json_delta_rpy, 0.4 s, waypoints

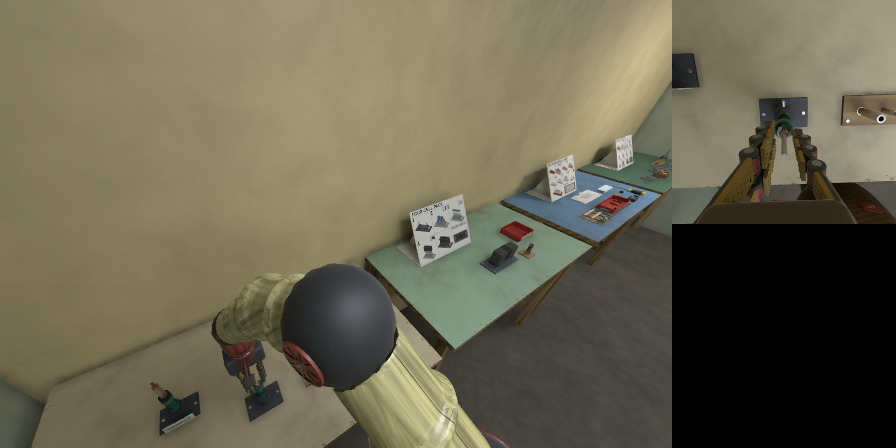R 421 333 152, 0 -1 -100, 30 -95 1, 23. Base. Camera 62 176 933, 80 -18 -57, -22 -98 0

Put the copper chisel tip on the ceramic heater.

{"arm": {"position": {"x": 1.2, "y": -4.5, "z": 61.9}, "rotation": {"roll": 0.4, "pitch": 0.0, "yaw": 0.0}, "grip": 0.20}}
